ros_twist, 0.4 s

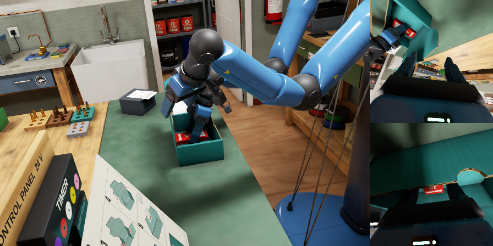R 634 16 923, 42 -1 -91, 4 100 0, 68. L 693 224 1135, 31 -52 -80, 86 52 0, 70. Base. Camera 765 1008 1493, -10 -88 -46, -98 17 -11

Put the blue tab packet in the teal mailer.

right_twist: {linear: {x: -0.025, y: -0.016, z: 0.166}, angular: {x: 0.00, y: 0.00, z: 0.00}}
right_gripper: {position: 0.078}
left_twist: {linear: {x: 0.000, y: 0.000, z: 0.000}, angular: {x: 0.00, y: 0.00, z: 0.00}}
left_gripper: {position: 0.070}
cmd_vel: {linear: {x: 0.000, y: 0.000}, angular: {z: 0.000}}
